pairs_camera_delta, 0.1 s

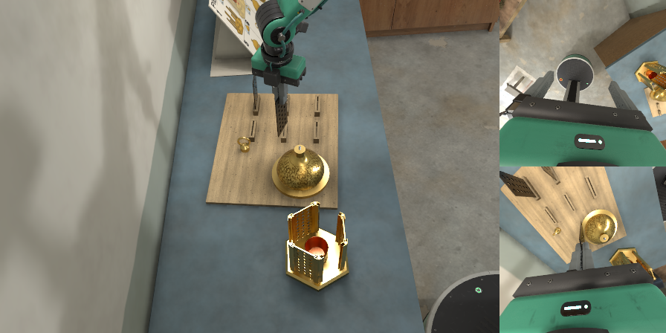R 73 -162 1094, 10 59 80, 89 31 -34, 2. L 363 280 529, 10 59 80, -65 -57 50, 110. Base. Camera 1026, -10 -59 -80

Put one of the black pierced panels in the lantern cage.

R: position x=-18 y=+35 z=-35 rotation rx=+0.8 ry=+2.7 rz=+4.2 grip=-2 | L: position x=+0 y=+0 z=+0 rotation rx=+0.0 ry=-0.1 rz=+0.1 | base forward=+0 left=+0 turn_left=+0.0
